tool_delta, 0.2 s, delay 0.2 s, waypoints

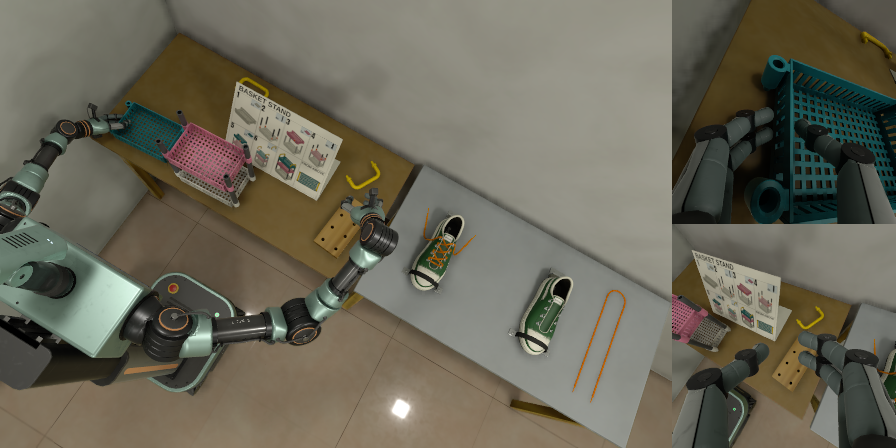R 177 1164 415, -8 74 67, 100 10 1, 30, tips 0 -24 145, 12 23 147, -12 23 147. L -669 1575 853, 54 61 57, 84 -36 -41, 21, tips 0 20 145, 12 -19 147, -12 -19 147. Base. Camera 1607, 9 96 28, 100 -9 0

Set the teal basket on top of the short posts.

R500500500500500500501t500500501i500500500m500500500 L500500500500500500483t500491500i500510500m500510500 B500500500
